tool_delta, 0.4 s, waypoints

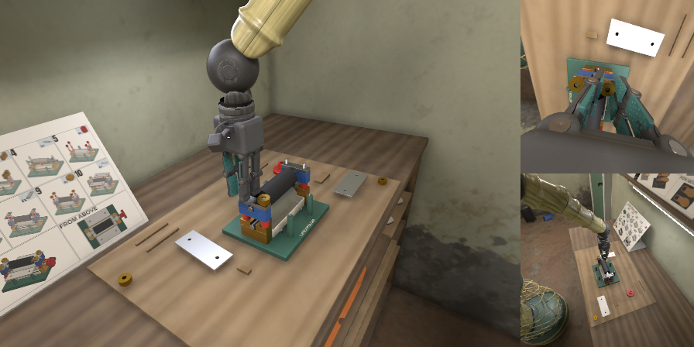R -51 320 524, 0 100 0, -72 0 69, 20. Base. Camera 464, -3 48 87, 100 5 0

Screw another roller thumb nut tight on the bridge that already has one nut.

R500500496501499503510 B500500500
